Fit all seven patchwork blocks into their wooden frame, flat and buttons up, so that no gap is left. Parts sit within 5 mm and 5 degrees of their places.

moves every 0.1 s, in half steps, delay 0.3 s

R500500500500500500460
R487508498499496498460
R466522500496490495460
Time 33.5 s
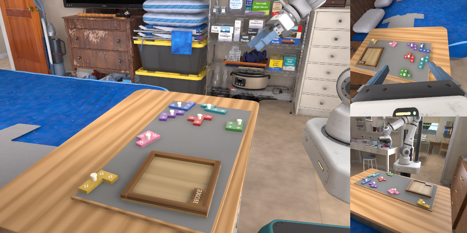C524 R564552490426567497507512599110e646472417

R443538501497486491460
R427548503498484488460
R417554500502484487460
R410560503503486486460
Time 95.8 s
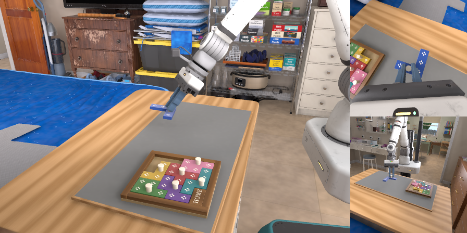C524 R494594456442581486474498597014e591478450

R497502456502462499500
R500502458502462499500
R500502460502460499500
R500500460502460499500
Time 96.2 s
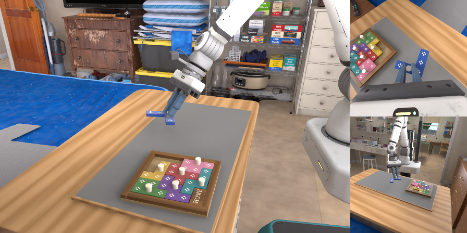C524 R494594447449581471449498586014e588480450

R500502460502462499500
R500504460502462499500
R501502461502462499500
R501502461502462499500
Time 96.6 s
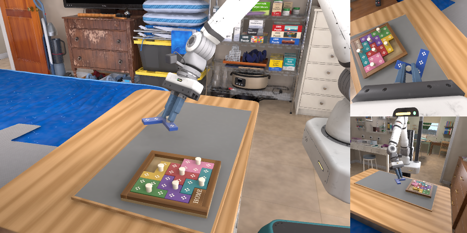C524 R494595438459582459426497568014e584482449

R501504461502462499500
R502504463502462499500
R502506463504462499500
R502506463503462497500
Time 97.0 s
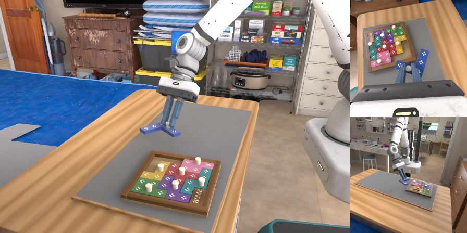C524 R494595430472583451411496545014e579484448

R502508465503462497500
R501512468503462497500
R502522471503466497500
R502534476504472494500
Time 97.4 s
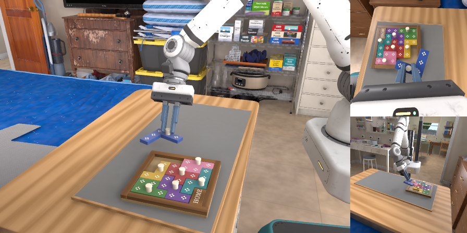C524 R494597422488584447402497518014e574488446

R502538487503484497500
R500536494
R502522499
R500508500500500500500
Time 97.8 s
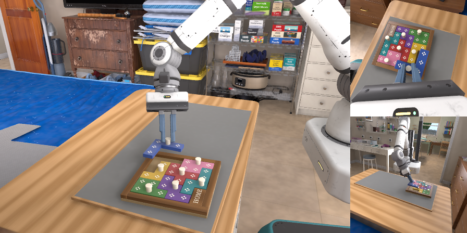C524 R494603415505586449400501492014e565495442

hold
R500498500
hold
hold
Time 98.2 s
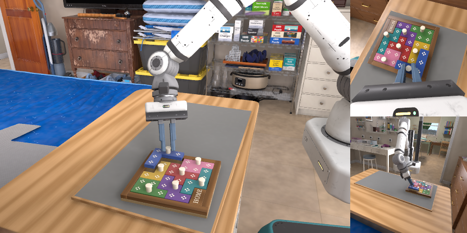C524 R495607415505586449400500490014e564496442

R499504498
R497510499500498500500
R497510499
R499510498
R500508500
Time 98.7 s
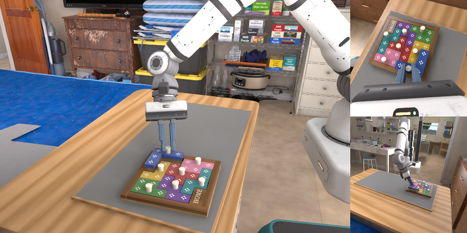C524 R494607415505586449400501490014e563497442

R500510500
R500512500
R502512499
hold
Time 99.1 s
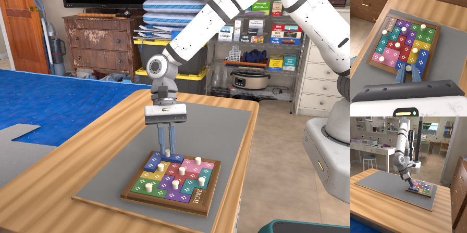C524 R494609414506586449401501489014e562498442

hold
hold
R500500500500500500510
R500500500500500500508
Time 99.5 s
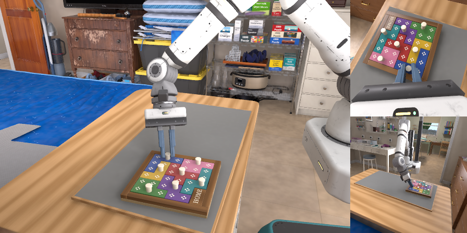C524 R494611414506586449401501490014e561499442

hold
hold
hold
hold
R499488503
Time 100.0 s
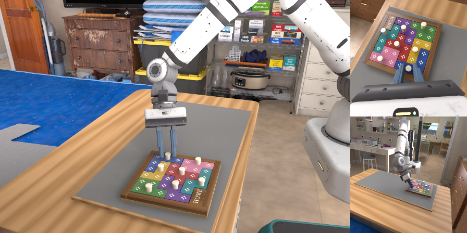C524 R494611414506586449401501490022e561499442

R501470508
R500448513500500500540
R500430517500500500540
R499422520500500500540
R497422522500500500539
R497432522
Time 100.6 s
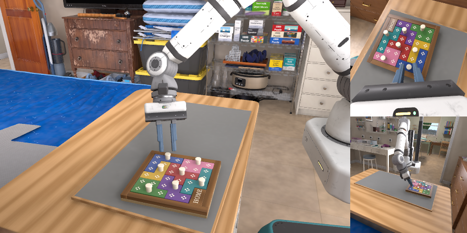C524 R494606416506586449401501490022e564496443

R499444520
R498462511
R499484504
hold
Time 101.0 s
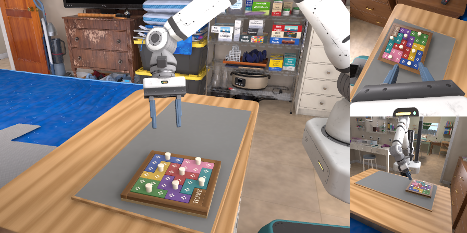C524 R493589421506586449401500490062e571490445

hold
hold
hold
hold
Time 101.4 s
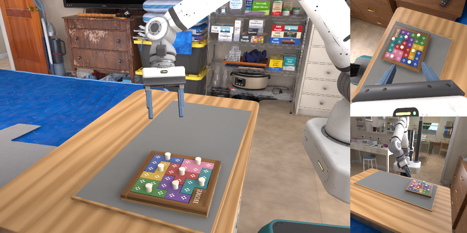C524 R493585422506586449401501490070e572489445

hold
hold
hold
hold
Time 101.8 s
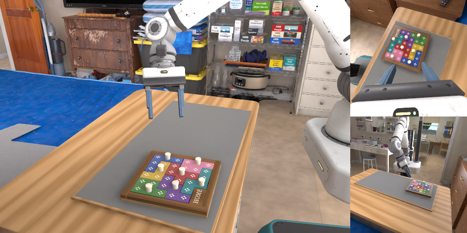C524 R493585422506586449401501490070e572489445

hold
hold
hold
hold
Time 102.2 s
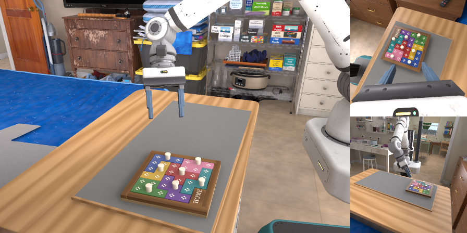C524 R493585422506586449401501490070e572489445

done
